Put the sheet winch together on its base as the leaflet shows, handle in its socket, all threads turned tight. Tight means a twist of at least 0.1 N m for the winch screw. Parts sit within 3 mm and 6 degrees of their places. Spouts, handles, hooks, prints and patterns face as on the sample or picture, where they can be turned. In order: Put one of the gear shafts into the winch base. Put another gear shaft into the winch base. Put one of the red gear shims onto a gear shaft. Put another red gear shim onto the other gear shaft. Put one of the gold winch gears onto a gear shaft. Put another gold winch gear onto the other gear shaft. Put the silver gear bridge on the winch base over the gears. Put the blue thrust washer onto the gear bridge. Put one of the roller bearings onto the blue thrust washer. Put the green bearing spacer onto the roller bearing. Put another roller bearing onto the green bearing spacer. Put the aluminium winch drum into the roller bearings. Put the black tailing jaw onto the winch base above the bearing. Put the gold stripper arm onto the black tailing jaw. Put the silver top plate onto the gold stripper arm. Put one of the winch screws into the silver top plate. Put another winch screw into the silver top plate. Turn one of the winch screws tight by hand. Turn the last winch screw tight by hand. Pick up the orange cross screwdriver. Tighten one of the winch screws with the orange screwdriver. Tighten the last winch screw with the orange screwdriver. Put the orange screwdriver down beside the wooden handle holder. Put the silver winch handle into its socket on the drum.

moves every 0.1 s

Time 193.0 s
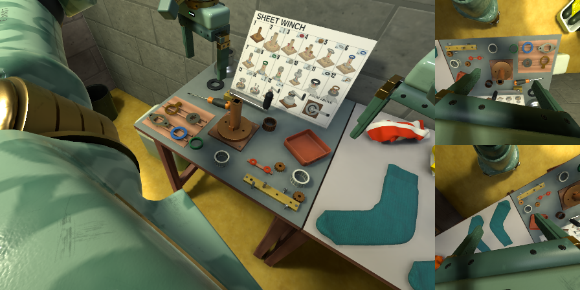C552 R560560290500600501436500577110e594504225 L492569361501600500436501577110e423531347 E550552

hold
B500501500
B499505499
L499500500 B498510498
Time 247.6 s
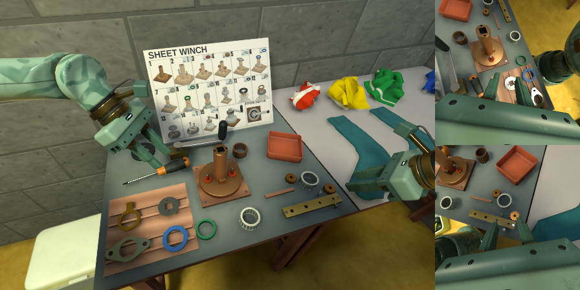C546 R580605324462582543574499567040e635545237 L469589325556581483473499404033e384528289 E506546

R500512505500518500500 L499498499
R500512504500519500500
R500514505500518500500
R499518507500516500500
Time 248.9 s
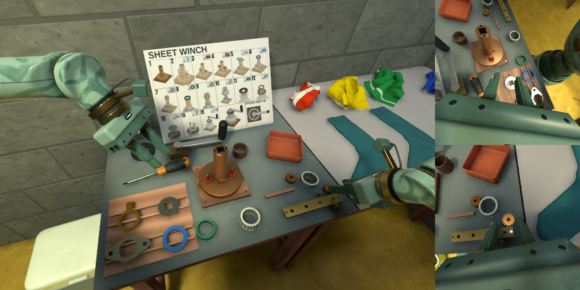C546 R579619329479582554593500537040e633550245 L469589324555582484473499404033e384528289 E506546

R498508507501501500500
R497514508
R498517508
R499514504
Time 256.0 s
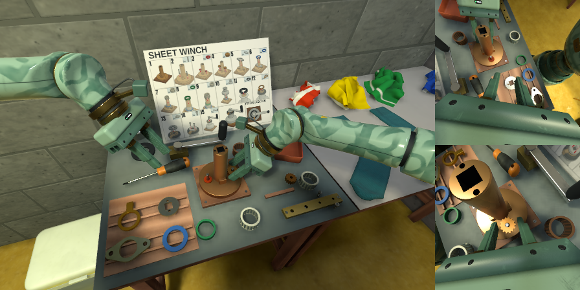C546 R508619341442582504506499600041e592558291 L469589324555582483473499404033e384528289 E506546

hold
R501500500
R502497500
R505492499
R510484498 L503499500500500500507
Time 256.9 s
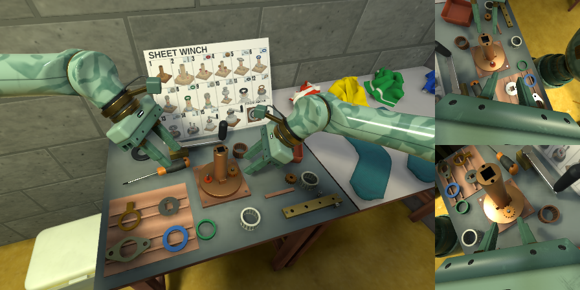C546 R518610340443582504506499600041e603551286 L474588325556582484475498403040e389527293 E506546

R548483482500497500500 L548494507501494500500
R549485481499497500500 L553496507500494500500e538491523
R550485481499497500500 L555498508500494499500
R550485482500497500500 L554503509501493499500
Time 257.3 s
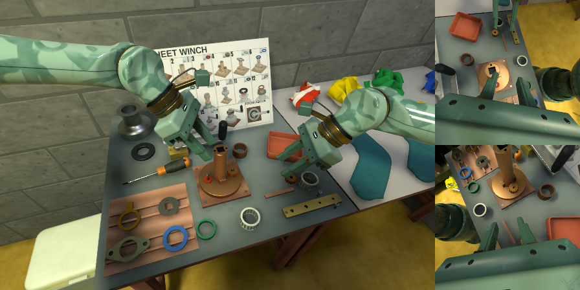C546 R538603332443582502502499600041e617547273 L495586329556582489483498401040e405524303 E506546

R550485481500497500500 L553509509501493500500
R550486481499497500500 L552516509500493500500
R550485481499496500500 L550522509500493499500
R550485482499496500500 L547526509501493499500
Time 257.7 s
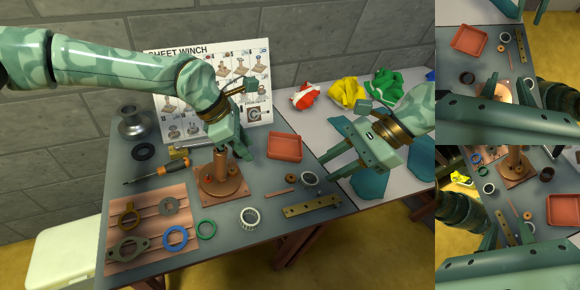C546 R560596324442582500498499600041e627543259 L518592333557582494493498400040e425527310 E506546

R549485482499497500500 L545529509501494500500
R545486483500497500500 L544532508501494500500
R540488485 L542534508501494500500
R531491488499498500500 L537533507501494500500
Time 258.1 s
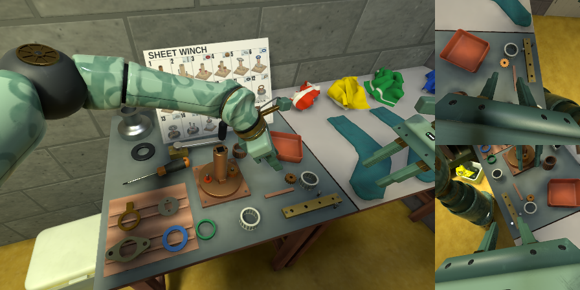C546 R582590316442582498494498600041e633541247 L540607337557582500503498400040e445537312 E506546

R521494492 L529530506
R512497496 L520525504501497499500
R505498498 L512519503
L506512501
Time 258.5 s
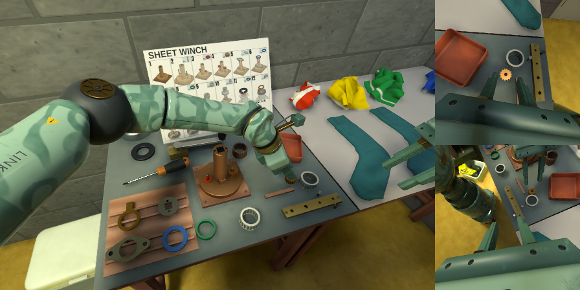C546 R589588314442582496493499600041e633540244 L550617338558582502507498400040e457546310 E506546

hold
hold
L499500500
hold
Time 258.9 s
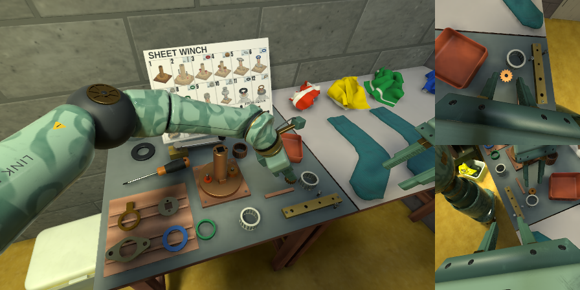C546 R589588314443582496493500600041e634540245 L551619339558582503507499400040e457547310 E506546

hold
L500499500
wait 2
L503504500
L507509500500500501500
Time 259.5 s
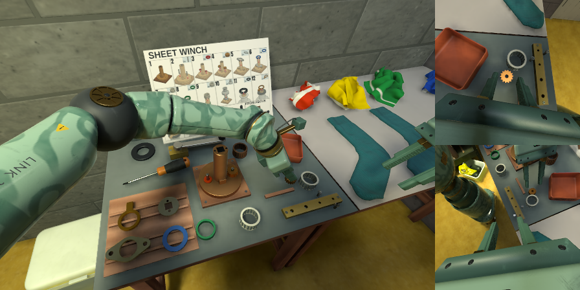C546 R589588314443582496493500600041e634540245 L552620339558582503507499400040e458548309 E506546

L508515500
L507518500
L504515500
L501509500
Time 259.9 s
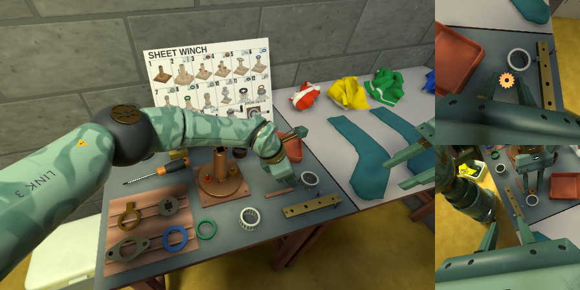C546 R589588314443582496493500600041e634540245 L554627339557582503507498400040e463554307 E506546

L500504500
hold
hold
L500504500501500501483
hold
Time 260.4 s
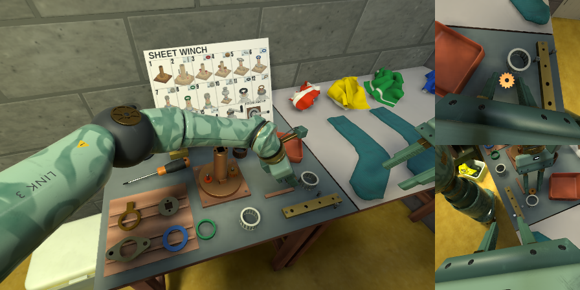C546 R589588314443582496493500600041e634541245 L554627339557582503507498400040e463554307 E506546

hold
hold
hold
L499504502501500500500
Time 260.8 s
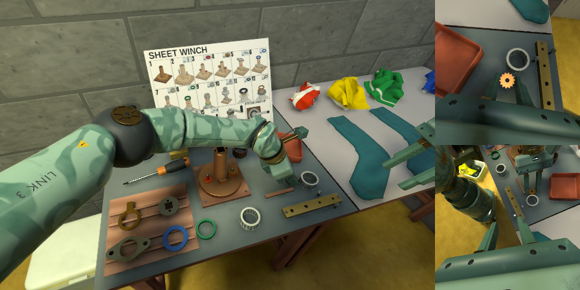C545 R589588314443582496493500600041e634541245 L554627339557582503507498400031e464554307 E506546

R500500501 L499503502
L499498501
L499492499
L496483493e493478506
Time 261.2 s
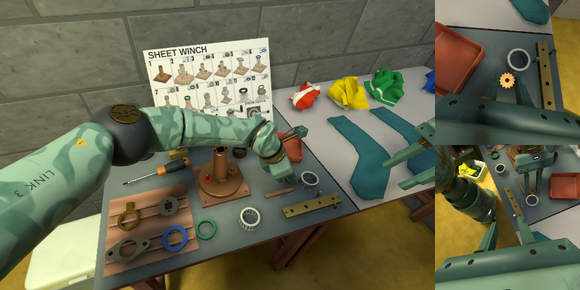C546 R589588314443582496493500600041e633540244 L554626339557582503507498400031e463553307 E506546

Re500496500 L491478486500499500500e486470508
L486481477500498500500
L482486470500498500500
L479490467499498500500
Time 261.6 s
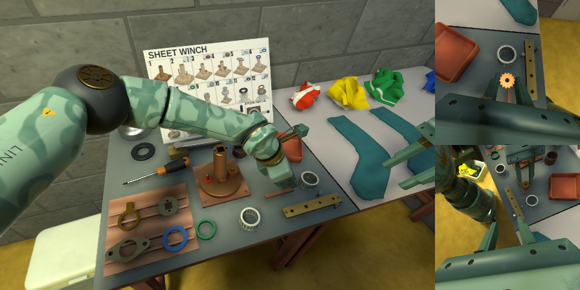C546 R589588314443582496493500600041e634539245 L549618330557582505510500400031e456538310 E506546

L477492467499498500500
L474493469499498500500e487468498
L472493471499498500500e479480500
L469493475499497500500e470490502
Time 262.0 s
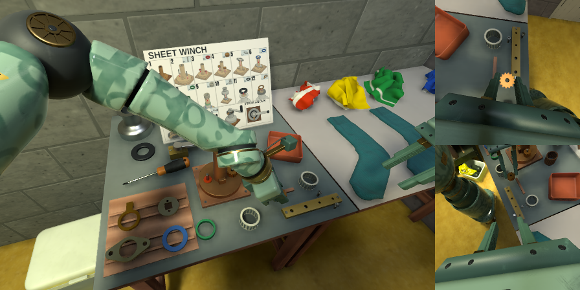C546 R589588314442582496493500600041e633539245 L537615317557582507514499401031e449525310 E506546

L465493480499497500500e465496502
L463493488500497500500
L462493494500497500500
L461494500500497500500
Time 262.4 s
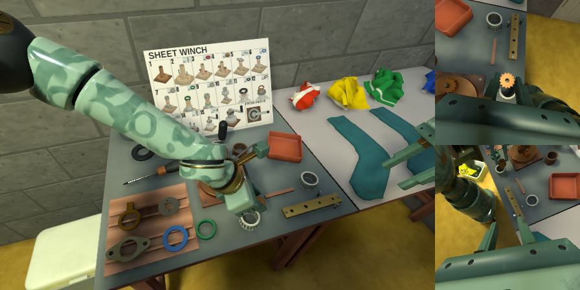C546 R589588314442582496493500600041e634539245 L522612312557582509518498402031e433524310 E506546

L461493506500498500500
L462493512500498500500
L464492516500497500500e463495489
L467492521500497500500e465499489
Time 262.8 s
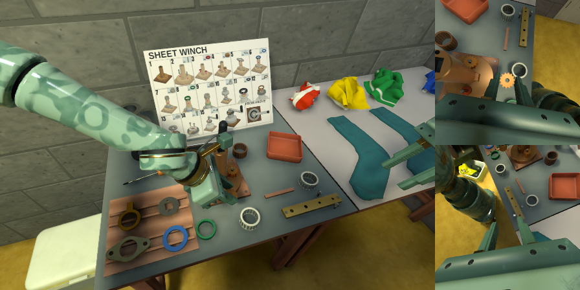C546 R589589315442582496493500600041e633540245 L506610316557582511522498403031e416522307 E506546

L470492525501497500500e469500489
L474492530501497501500e472504490
L478492531500497501500e477511492
L484500526500497500500e484516496
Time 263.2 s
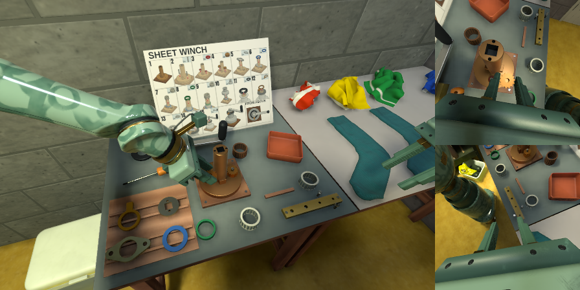C546 R589588314443582496493500600041e634539245 L494606328556582514526498404031e404524302 E506546

L490506521
L496511513
L501511505
L501507501
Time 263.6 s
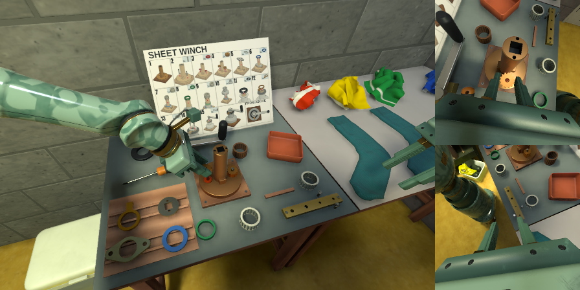C546 R589588314443582496493500600041e634539244 L492609334556582515528498404031e403528303 E506546

hold
hold
L500499499
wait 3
L501500500
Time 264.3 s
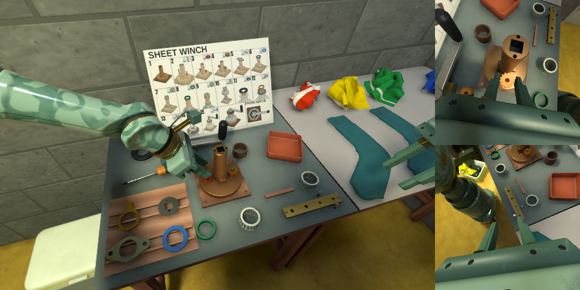C546 R589588314443582496493500600041e634539245 L492610334556582515528499404031e403529303 E506546

L501501501
L501503501500499500500
L502504501
L502504501
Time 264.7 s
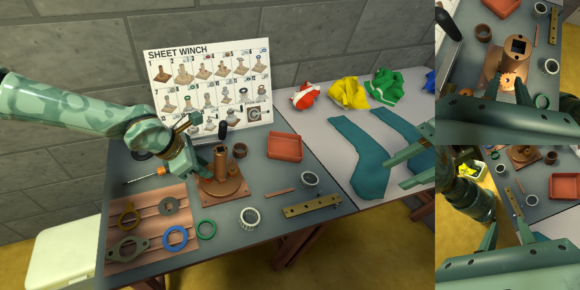C546 R589588314443582496493500600041e634539245 L493612335556582515528499404031e404530304 E506546

L501504501500500501500
L500505500
L499505499
L499504499
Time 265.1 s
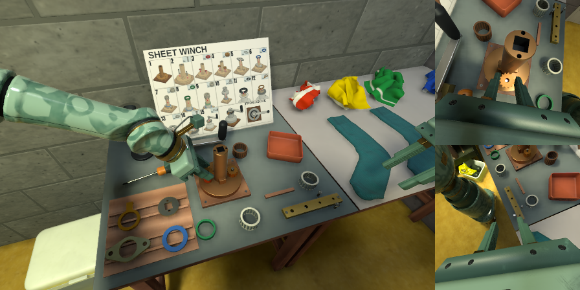C546 R589588314443582496493500600041e634539245 L493614335555582515528499404031e405531304 E506546

L500504500
L500505500
L500505499
L500505499e496509499
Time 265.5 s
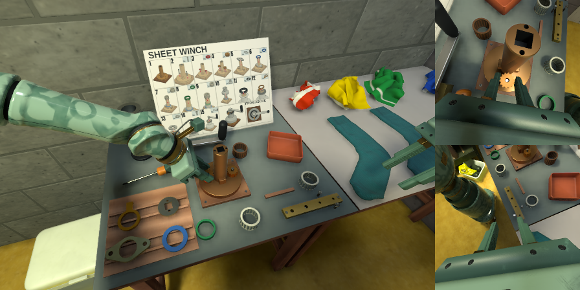C546 R589588314443582496493500600041e634539245 L493617335555582515528499404031e406532305 E506546

L500504499e496511499
L499504500
L500504500
L500504499
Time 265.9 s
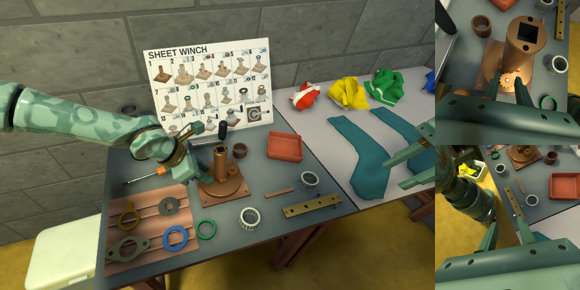C546 R589588314443582496493500600041e634539245 L493619335555582515528499404031e405536305 E506546

L500504499
hold
L500499500
hold
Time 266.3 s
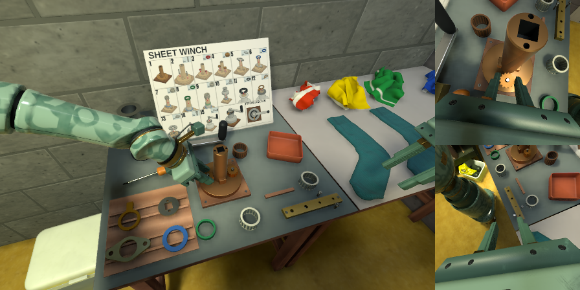C546 R589588314443582496493500600041e634539245 L493619335555582515529499404031e405536305 E506546

hold
hold
hold
hold
L500500499500500500510
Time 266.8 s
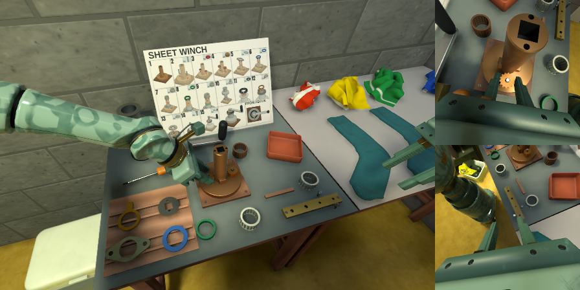C546 R589588314443582496493500600041e634539245 L493619335555582515529499404031e405536305 E506546

hold
hold
L497496499
L494491498500500500521
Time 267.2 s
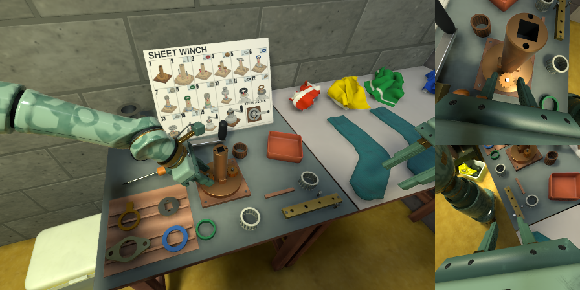C546 R589588314443582496493500600041e633539245 L493619335555582515529499404041e405536305 E506546

L490484496
L486479493
L478481485500502499500
L471488475500504499500e464499476
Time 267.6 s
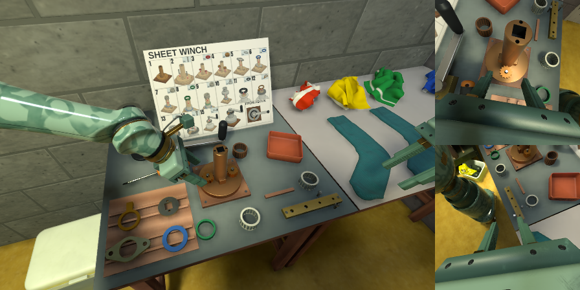C546 R589588314442582496493500600041e633539245 L488612333555582515528499404062e397532300 E506546

L465496467500504499500e459506470
L462500462500505499500e457513463
L461502460500505500500e457515457
L460503460500506500500e460517451
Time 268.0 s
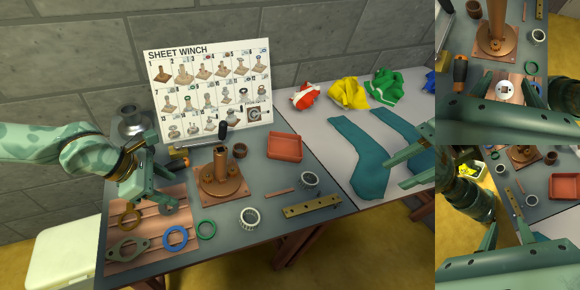C546 R589588314442582496493500600041e634539245 L473610318557581512522499402062e378536284 E506546

L460504459499506499500e464517446
L460503460499506499500e467514440
L462504461500505500500
L464504463500505500500
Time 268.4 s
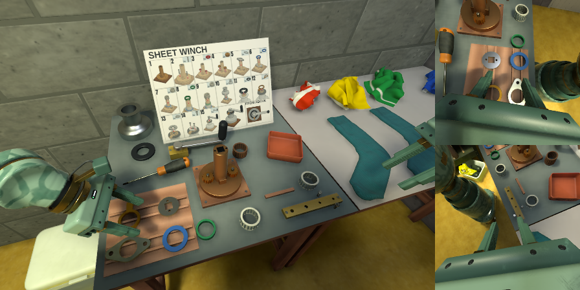C546 R589588314442582496493500600041e634539245 L454611300559580507513499401062e364542258 E506546

L472507468499505500500
L482512476499504500500
L492516486
L500515494
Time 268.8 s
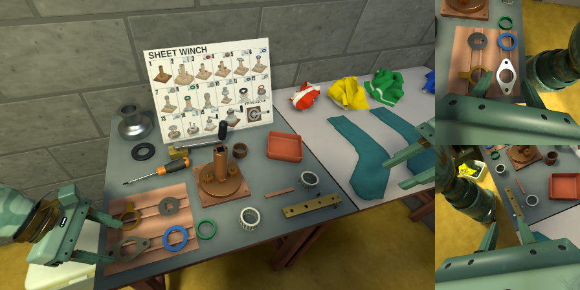C546 R589588314443582496493500600041e634539245 L445616289560580504508499400062e361545244 E506546

L503510498
hold
L500501500
hold
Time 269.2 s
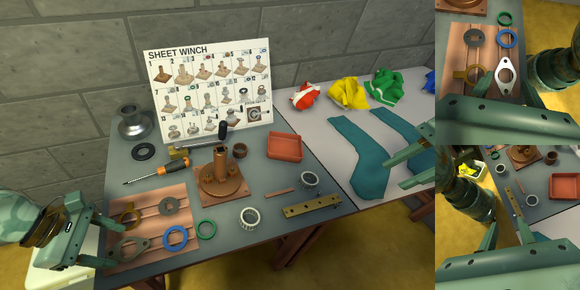C546 R589588314443582496493500600041e634539245 L446619289560580504508499400062e361545247 E506546

hold
hold
L504502500
L507506501500501499500
L509511501
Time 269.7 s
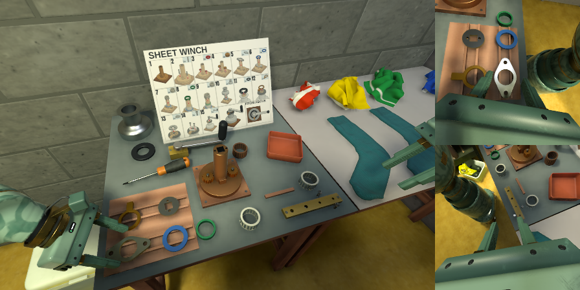C546 R589588314443582496493500600041e634539245 L448620289560580503507499400062e362545249 E506546

L509513501
L506511501
L502507500e503505505
L500503500
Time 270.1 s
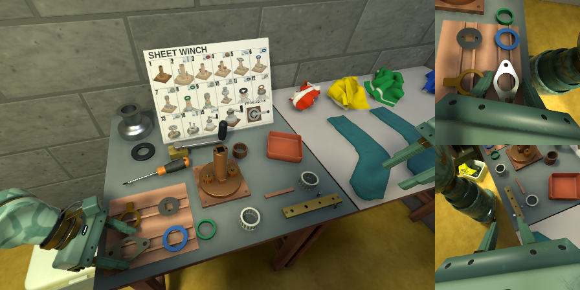C546 R589588314443582496493500600041e634539245 L450625290561579503507499400062e363546255 E506546

hold
L500500500
hold
L500500499500500500481
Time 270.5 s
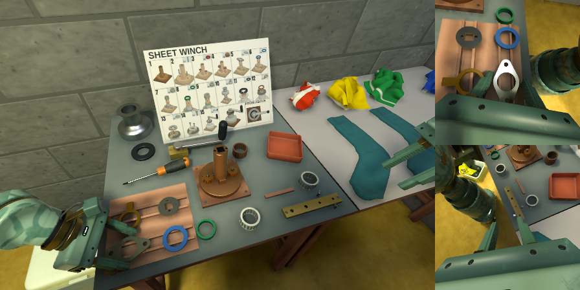C546 R589588314443582496493500600041e634539245 L450625290561580503507499400061e363546255 E506546

hold
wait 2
L500498500
L500494500
L501488501
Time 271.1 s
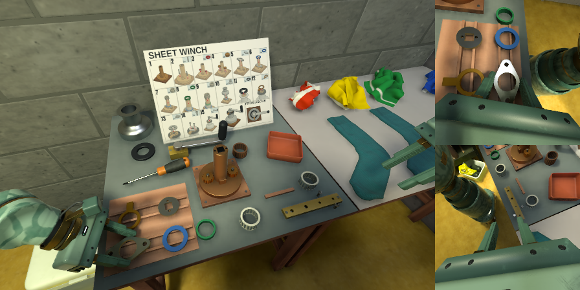C546 R589588314443582496493500600041e634539245 L450624290560580503507499400052e363546254 E506546

L505480506
L511473511
L520471521
L529472529
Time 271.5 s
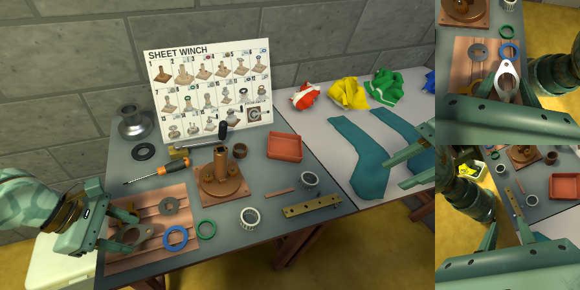C546 R589588314443582496493500600041e634539245 L455614295560580503507499400052e364545258 E506546

L534472532
L535472532e521490544
L536472530e523486542
L537471529
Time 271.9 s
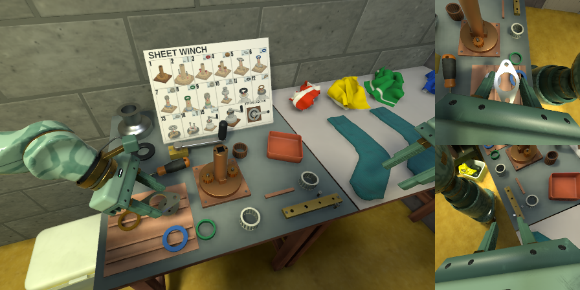C546 R589588314443582496493500600041e634539245 L470602309560580503507498400052e373540278 E506546

L537471529500500499500
L537472530
L537474531
L536476532
